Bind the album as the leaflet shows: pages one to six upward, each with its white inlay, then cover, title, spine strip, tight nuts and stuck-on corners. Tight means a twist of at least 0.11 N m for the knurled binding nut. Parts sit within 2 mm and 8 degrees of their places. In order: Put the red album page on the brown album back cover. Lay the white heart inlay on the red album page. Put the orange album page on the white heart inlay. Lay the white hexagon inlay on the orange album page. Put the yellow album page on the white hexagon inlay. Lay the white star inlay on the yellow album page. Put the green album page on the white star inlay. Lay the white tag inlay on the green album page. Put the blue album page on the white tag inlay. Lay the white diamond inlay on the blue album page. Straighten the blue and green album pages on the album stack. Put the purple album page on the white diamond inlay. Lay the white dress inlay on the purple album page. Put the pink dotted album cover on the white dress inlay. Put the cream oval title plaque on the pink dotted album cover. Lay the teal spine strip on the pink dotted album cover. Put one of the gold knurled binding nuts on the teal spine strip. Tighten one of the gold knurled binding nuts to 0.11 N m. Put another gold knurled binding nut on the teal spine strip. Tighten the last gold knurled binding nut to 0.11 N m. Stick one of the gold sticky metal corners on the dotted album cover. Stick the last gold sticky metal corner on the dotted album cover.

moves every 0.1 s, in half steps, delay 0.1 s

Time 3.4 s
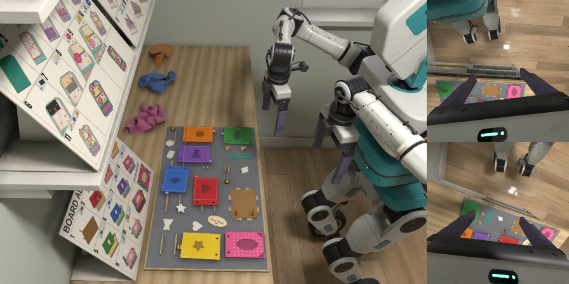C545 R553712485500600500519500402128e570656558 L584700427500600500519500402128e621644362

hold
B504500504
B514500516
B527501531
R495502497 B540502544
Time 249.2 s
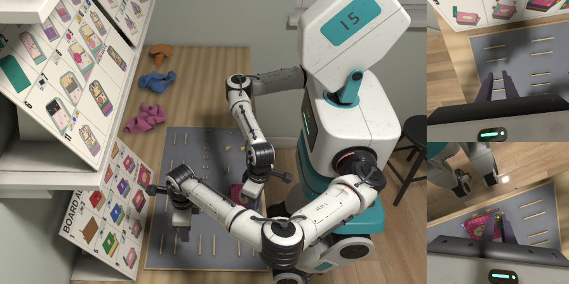C545 R536754423500600500450499413017e524686498 L482747396500600500502500600027e537669346

R500500500500508500500
R500500500500506500500
R500500500500504500500
R500500500500504500500
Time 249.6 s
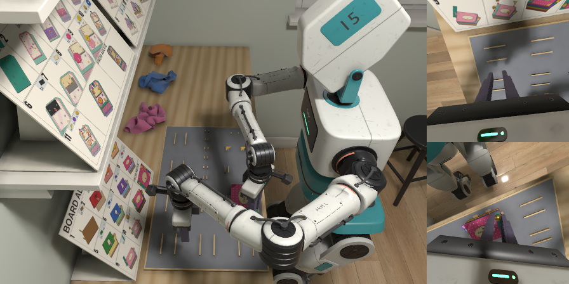C545 R536754423499600500445500416017e524686497 L482747396500600500502500600027e537669346

hold
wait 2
R500500500500502500500
hold
hold
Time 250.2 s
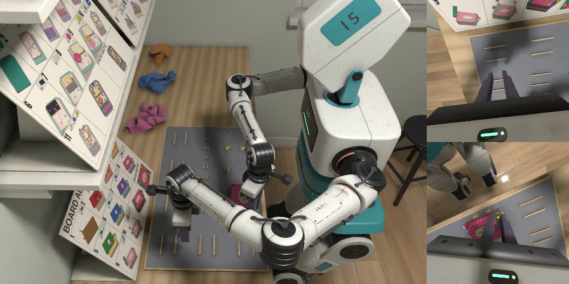C545 R536754423499600500444500417017e524686497 L482747396500600500502500600027e537669346

hold
R500500500500502500500
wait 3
R500500500500502500500
hold
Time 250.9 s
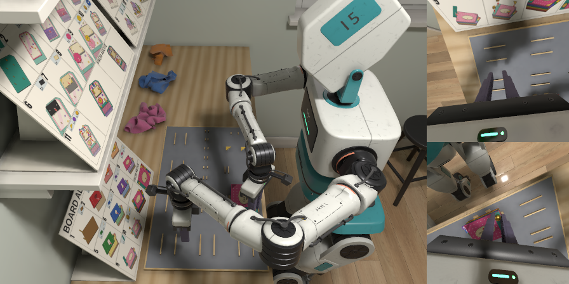C545 R536754423499600500443500418017e524686497 L482747396500600500502500600027e537669346

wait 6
R500500500500500500510
hold
hold
hold
hold
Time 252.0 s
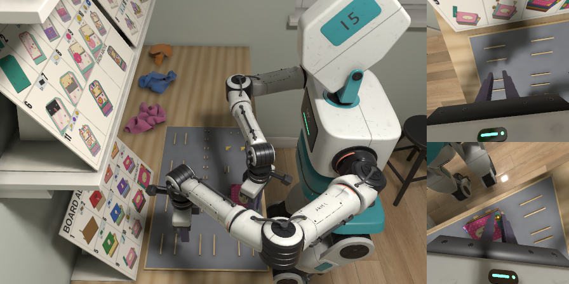C545 R536754423499600500443500418027e524686497 L482747396500600500502500600027e537669346

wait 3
R500498500
R500496500500500500473
hold
hold
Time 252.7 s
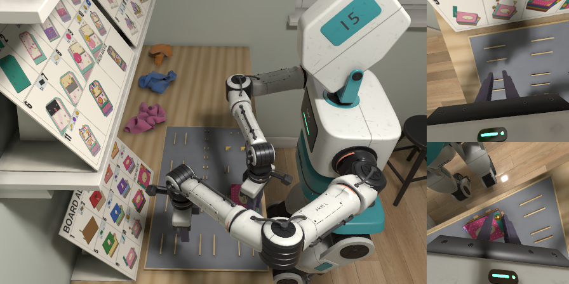C545 R536753423499600500443500418027e524686497 L482747396500600500502500600027e537669346

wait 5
R500502500
R500506500
R500508500
R500512500
hold
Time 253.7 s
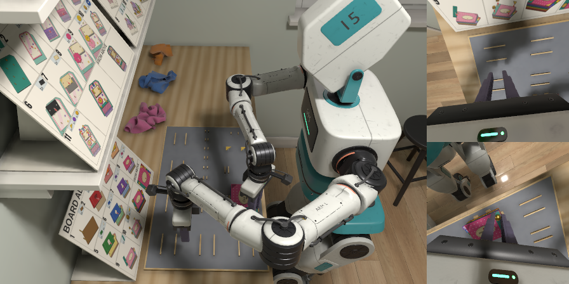C545 R536753423499600500443500418017e524686497 L482747396500600500502500600027e537669346

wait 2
R500512500
R500514500
R500516500
hold
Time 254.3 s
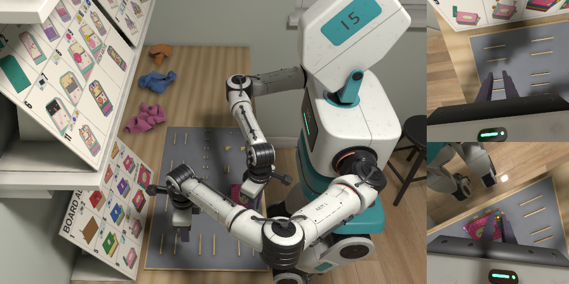C545 R536754423499600500442500418017e524686497 L482747396500600500502500600027e537669346

R500514500
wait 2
R500510500e500498500
R500506500e500496500
R500502500e500500500
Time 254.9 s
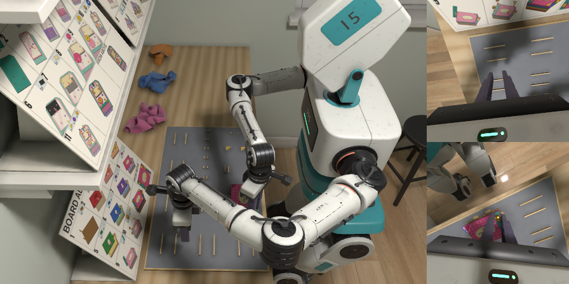C545 R536754423499600500443500418017e524686497 L482747396500600500502500600027e537669346

R500500500e500500500
Re500500500
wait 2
R500500500500500500510
R500500500500500500507
hold
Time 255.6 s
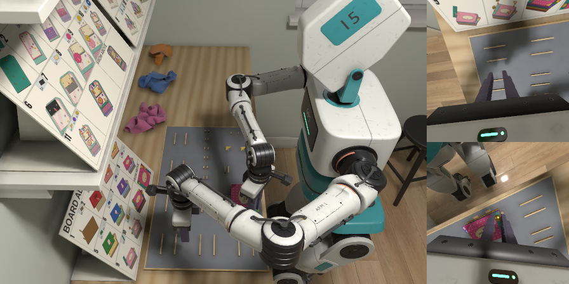C545 R536754423499600500443500418017e524686497 L482747396500600500502500600027e537669346

hold
R500500500
hold
R500496500500484500500
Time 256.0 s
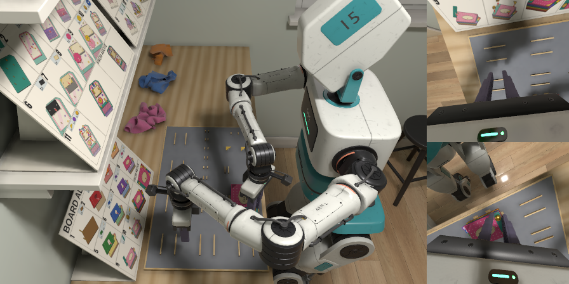C545 R536754423499600500443500418024e524686497 L482747396500600500502500600027e537669346

R500490500500456500500
R500486500500430500500
R500486500500416500500
R498490499500414500500
